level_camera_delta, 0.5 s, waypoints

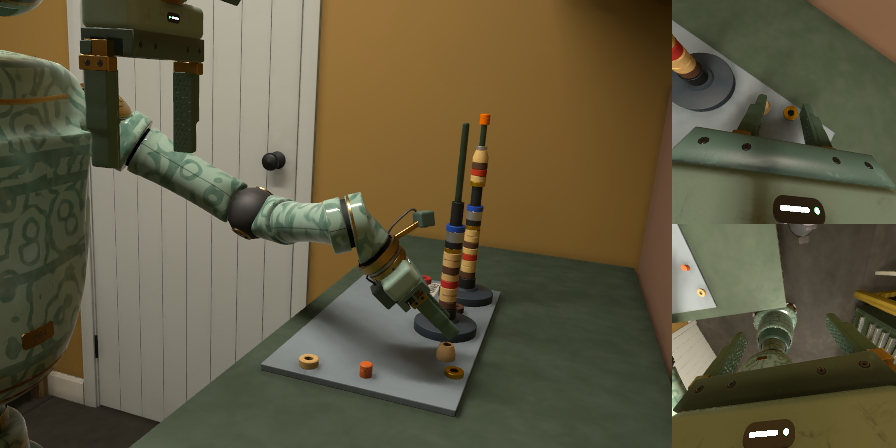R -159 68 534, 0 100 0, -28 0 -96, 110. L 179 342 840, 73 69 4, 6 0 -100, 47. Base. Camera 428, 1 24 97, 100 -6 0

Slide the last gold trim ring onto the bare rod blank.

R500500500 L509521478500500499500 B500500500
